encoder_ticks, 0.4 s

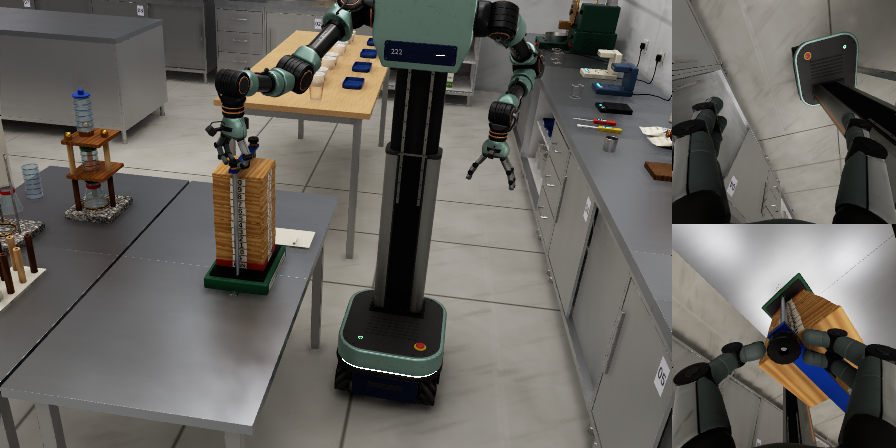R joints 50 23 51 15 -103 110, 619 -451 401, 0 0 -100, -57 -82 1, 36, tips 0 -27 129, 12 26 131, -12 26 130. L joints -59 24 138 12 -77 92, 124 281 251, 0 0 -100, -27 -96 0, 126, tips 0 75 145, 12 -74 147, -12 -74 147. Torso joints 934. Base. Camera 2212 133 1085, -88 -16 -45, -20 98 4
2617,2308,2624,2213,881,3303,36,0,-27,129,12,26,131,-12,26,130,1379,2316,3613,2187,1173,3093,126,0,75,145,12,-74,147,-12,-74,147,934,0,0,2048

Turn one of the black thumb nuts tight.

2614,2308,2629,2214,881,2717,36,0,-27,130,12,26,130,-12,27,130,1379,2316,3613,2187,1173,3093,126,0,75,145,12,-74,147,-12,-74,147,934,0,0,2048
